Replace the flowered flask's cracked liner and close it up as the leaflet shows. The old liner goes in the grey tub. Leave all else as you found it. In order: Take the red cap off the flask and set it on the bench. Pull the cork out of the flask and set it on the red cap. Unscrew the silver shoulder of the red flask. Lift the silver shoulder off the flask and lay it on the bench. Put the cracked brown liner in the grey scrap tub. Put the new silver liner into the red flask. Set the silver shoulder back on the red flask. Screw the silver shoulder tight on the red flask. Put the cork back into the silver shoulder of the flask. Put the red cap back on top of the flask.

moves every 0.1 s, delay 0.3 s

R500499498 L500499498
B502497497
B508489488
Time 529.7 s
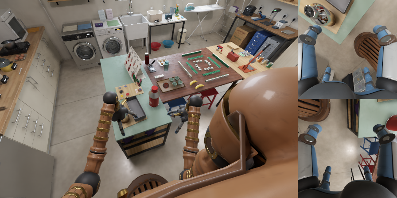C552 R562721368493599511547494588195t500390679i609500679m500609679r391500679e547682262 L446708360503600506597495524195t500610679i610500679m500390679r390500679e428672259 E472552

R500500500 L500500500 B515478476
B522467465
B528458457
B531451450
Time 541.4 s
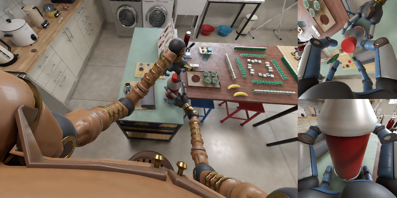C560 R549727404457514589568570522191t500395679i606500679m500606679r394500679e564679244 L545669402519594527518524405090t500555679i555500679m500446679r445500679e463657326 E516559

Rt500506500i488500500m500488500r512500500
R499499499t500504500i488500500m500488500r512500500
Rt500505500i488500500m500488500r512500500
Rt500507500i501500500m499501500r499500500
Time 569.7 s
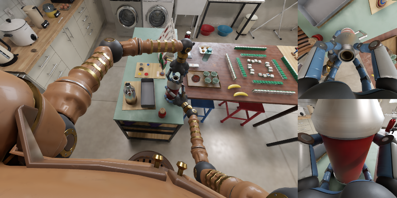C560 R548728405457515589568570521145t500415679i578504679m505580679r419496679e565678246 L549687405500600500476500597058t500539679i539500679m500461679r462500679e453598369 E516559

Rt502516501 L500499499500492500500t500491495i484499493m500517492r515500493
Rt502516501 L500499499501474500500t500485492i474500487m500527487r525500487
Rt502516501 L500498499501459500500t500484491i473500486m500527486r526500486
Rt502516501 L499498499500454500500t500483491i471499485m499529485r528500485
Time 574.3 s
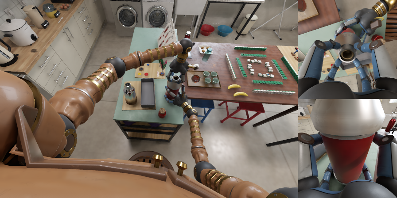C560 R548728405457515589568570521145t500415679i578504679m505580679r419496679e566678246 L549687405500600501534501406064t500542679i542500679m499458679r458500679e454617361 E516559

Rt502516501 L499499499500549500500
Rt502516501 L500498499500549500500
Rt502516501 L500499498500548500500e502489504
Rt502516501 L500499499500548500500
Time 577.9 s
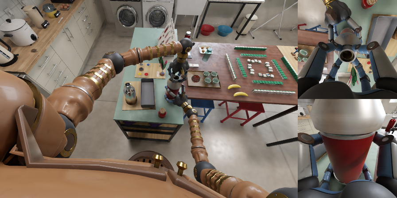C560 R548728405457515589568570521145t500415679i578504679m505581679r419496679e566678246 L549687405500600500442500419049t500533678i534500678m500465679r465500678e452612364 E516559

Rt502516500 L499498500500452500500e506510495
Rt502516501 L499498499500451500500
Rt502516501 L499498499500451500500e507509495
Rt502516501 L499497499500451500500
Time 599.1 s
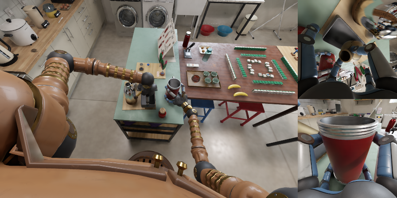C560 R549728406457515589569570521145t500415679i578504679m505580679r419496679e566678246 L494706386499593537400500498034t500526678i615500677m500473678r385500677e397604357 E516559

Rt502516501 L500534497503500500500e508521493
Rt502516501 L500527499502500500500t500486493m499522489
Rt502516501 L500520499
Rt502516501 L500516498
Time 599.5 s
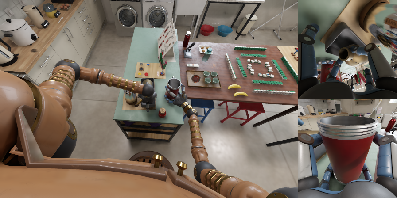C560 R549728405457515589569570521145t500416679i578504679m505580679r419496679e566678246 L494722382499591541400500498034t500526678i615500677m501473678r385500677e400615354 E516559

Rt502516501 L500512499
Rt502516501 L501506499
Rt502516500 L501502499500500500500
Rt502516500
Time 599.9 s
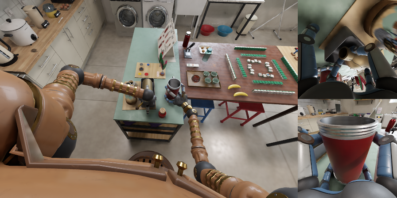C560 R549728405457515589569570521145t500415679i578504679m505580679r419496679e566678246 L494731382499591542400500498034t500526678i615500677m500473678r385500677e402621351 E516559

Rt502516501
Rt502516501 L500498499500500500500
Rt502516501
Rt502516501
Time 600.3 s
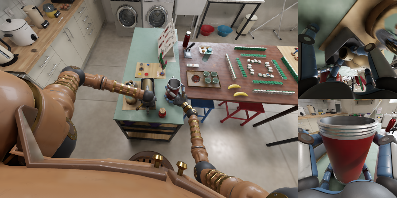C560 R549728406457515589569570521145t500416679i578504679m505580679r419496679e566678246 L494733382499590543400500498034t500526678i615500677m500473678r384500676e402622351 E516559

Rt502516501
Rt502516500 L500498499500500500500
Rt502516500
Rt502516501
Rt502516501
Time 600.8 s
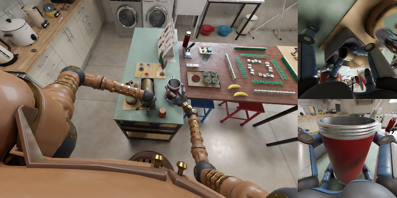C560 R549728405457515589569570521145t500415679i578504679m505580679r419496679e566678246 L494732382499590544400500498034t500526678i615500677m500473678r384500676e402622351 E516559

Rt502516501 Lm499520490
Rt502516501 L501500499t500493497m499510496
Rt502516501 L501501499499499500500t500501500m500501500
Rt502516501 L500500499498500500500m500499500
Rt502516500 L500499499t500501499m500499499
Rt502516500 Lt500501499m500498499
Rt502516501 Lt500503500i504500498m500497500r496500498
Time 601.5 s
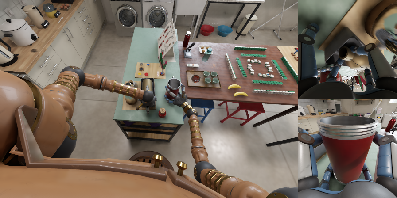C560 R549728405457515589569570521145t500415679i578504679m505580679r419496679e566678246 L494733382499590543400500497036t500528678i615500677m500472679r384500676e402622351 E516559

Rt502516501 L501491499t500509500i516500492m500491500r487500494
Rt502516501 L501480499t500508501i521500489r478500488
Rt502516501 L500467499500499500500i517500490r483500490
Rt502516501 L500458499500498500500i514500489r485500489
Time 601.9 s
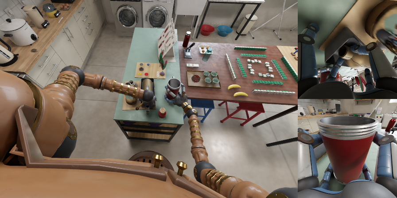C560 R549728405457515589569570521145t500416679i578504679m505580679r419496679e566678246 L494733382499591542400500498041t500530678i616500676m500470678r384500676e402622351 E516559

Rt502516500 L499452500499496498500i510500492r490500492e491478507
Rt502516500 L499450499498492497500i508500494e489479505
Rt502516501 L497449500497489496500r496500497e487483501
Rt502516501 L494450501496488495500i501500499e485485499
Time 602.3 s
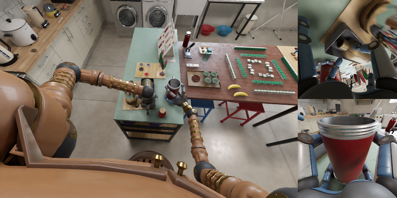C560 R549728405457515589568570521145t500415679i578504679m505580679r419496679e566678246 L494719382499591542400501496056t500538679i638500664m500462678r362500664e399616352 E516559

Rt502516501 L490452501496487495500e482486497
Rt502516501 L485453502497486494500e479487493
Rt502516501 L482458502497487494500
Rt502516500 L482467501497489495500
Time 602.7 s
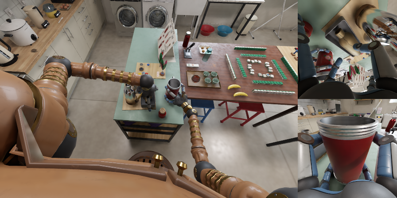C560 R549728405457515589569570521145t500415679i578504679m505580679r419496679e566678246 L493698383500592538402507482057t500538679i645500658m500462678r354500658e392608353 E516559

Rt502516500 L487479501498492497500
Rt502516501
Rt502516501 L500498500
Rt502516501 L501500499
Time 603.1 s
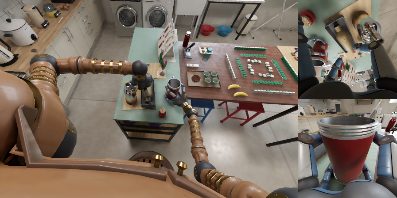C560 R549728405457515589569570521145t500415679i578504679m505580679r419496679e566678246 L485680383501594534408514464057t500538679i645500658m500462678r354500658e382603349 E516559

Rt502516501
Rt502516501
Rt502516500 Lt500501500m500499501
Rt502516500 Lt500512504i495500505m500488504r506500505
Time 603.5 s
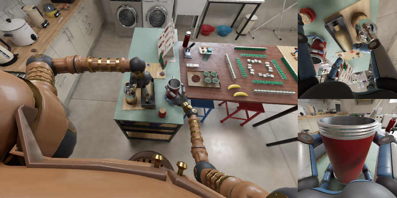C560 R549728405457515589568570521145t500415679i578504679m505580679r419496679e566678246 L484678384501594533409515461057t500538679i646500658m500462678r354500658e381603348 E516559

Rt502516501 Lt500536507i483500513m500464507r518500513
Rt502516501 Lt500554503i471500518m500449503r527500517
Rt502516501 Lt500551497i472500515m500448496r529500515
Rt502516501 Lt500533494i481500509m500462494
Rt502516501 Lt500517495m500479495
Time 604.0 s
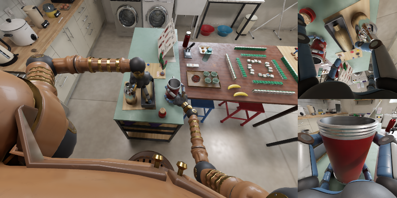C560 R549728405457515589569570521145t500416679i578504679m505580679r419496679e566678246 L484678384501594533409515461087t500554684i640500663m500447683r361500664e381603348 E516559

Rt502516501 Lt500509497
Rt502516500 Lm500497499
Rt502516500 Lt500501500i499500500
Rt502516501 L499497499499499500500t500492500i496500500m500503500r504500500
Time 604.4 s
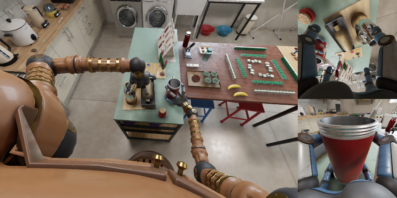C560 R549728405457515589569570521145t500415679i578504679m505580679r419496679e566678246 L484678384501594533409515461194t500607680i611500679m500393680r389500678e381603348 E516559

Rt502516501 L493489500499497499500t500486500i491500500m500509500r510500500
Rt502516501 L485483501499494498500i489500500m500511500r513500501
Rt502516501 L471486503498492497500t500492500i489500500m500511500r512500500
Rt502516501 L459492504497491496500t500495500i490500500m500511500r512500500e465495472
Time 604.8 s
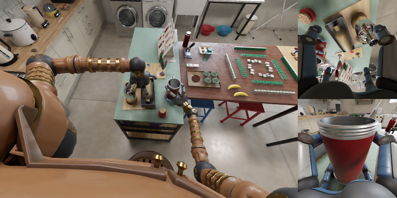C560 R549728405457515589569570521145t500416679i578504679m505580679r419496679e566678246 L484678384501595532409514460195t500609679i609500679m500391679r391500679e380603348 E516559

Rt502516500 L455498505497491496500t500495500i490500500m500511500r511500500e464496468
Rt502516500 L459502505498492496500t500495500i490500500m500511500r512500500e471500469
Rt502516501 L471507503498493497500t500493500i490500500m500511500r512500500e481504477
Rt502516501 L484508501499495498500t500492500i490500500m500511500r511500500
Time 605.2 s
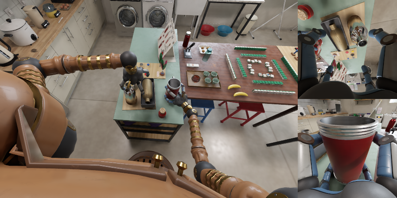C560 R549728405457515589569570521145t500415679i578504679m505580679r419496679e566678246 L471673385502595530415517450169t500595679i594500679m500406679r407500679e369600340 E516559

Rt502516501 L495505500t500492500i490500500m500511500r512500500
Rt502516501 L500501499t500492500i489500500m500511500r512500500
Rt502516501 Lt500491500i489500500m500511500r512500500
Rt502516500 Lt500491500i489500500m500512500r512500500
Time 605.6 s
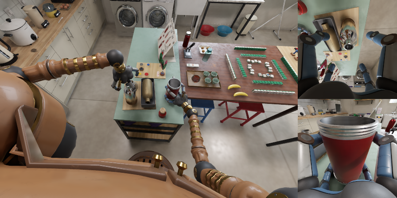C560 R549728406457515589569570521145t500415679i578504679m505580679r419496679e567678247 L458675387504596527422520441147t500586679i582500679m500420679r422500679e360601329 E516559

Rt502516500 Lt500491500i488500500m500512500r512500500
Rt502516501 Lt500490500i488500500m500512500r512500500
Rt502516501 Lt500488500i487500500m500513500r512500500
Rt502516501 Lt500488500i487500500m500513500r513500500
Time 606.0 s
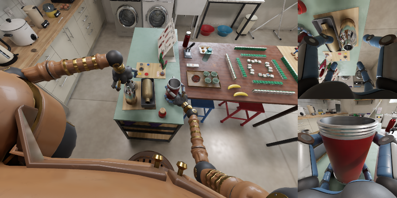C560 R549728406457515589569570521145t500415679i578504679m505580679r419496679e566678246 L458676387504596527422520441122t500575679i568500679m500434679r436500679e360601328 E516559

Rt502516501 Lt500488500i487500500m500513500r512500500
Rt502516501 Lt500488500i487500500m500506500r506500500
Rt502516501 Lt500487500i493500500m500506500r504500500
Rt502516500 Lt500487500i495500500r502500500
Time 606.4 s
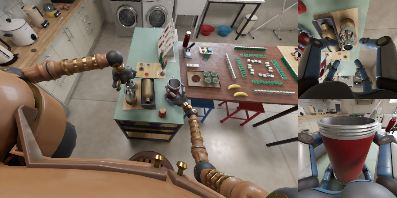C560 R549728406457515589569570521145t500415679i578504679m505580679r419496679e566678246 L458676387503596527422520441092t500561679i553500679m500449679r451500679e360601328 E516559

Rt502516500 Lt500497499i493500498m500509498r507500498
Rt502516501 Lt500498500i497500500m500503500r502500500
Rt502516501 L500507502t500499500i498500500m500501500r501500500
Rt502516501 L500518506t500492498i493500497m500507497r507500497
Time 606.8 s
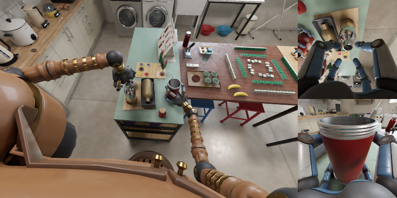C560 R549728406457515589569570521145t500415679i578504679m505580679r419496679e567678246 L458676387503596527422520441067t500544679i542500680m500458679r459500679e360601328 E516559

Rt502516501 L500524507t500497500i501500500m500499500r499500500
Rt502516501 L500525505t500497499i496500499m500505499r504500499
Rt502516500 L500522502t500500501i504500502m500496502r496500502
Rt502516500 L500518500i500500501m500499501r499500501
